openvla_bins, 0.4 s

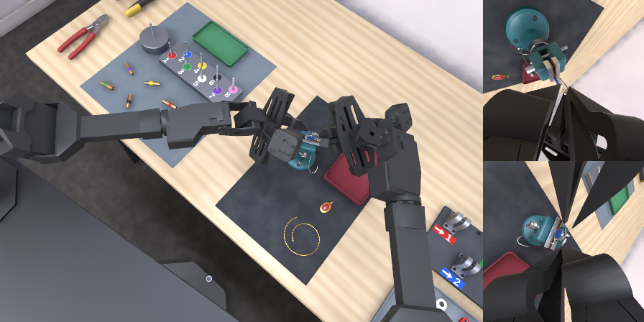R 178 -57 712, -30 -14 94, -38 -89 -25, 0. L 131 -61 713, 81 8 58, 34 -87 -35, 10. Camera 771, 4 -37 -93

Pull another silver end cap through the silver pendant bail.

128 127 128 127 129 128 0 128 128 128 128 128 128 47
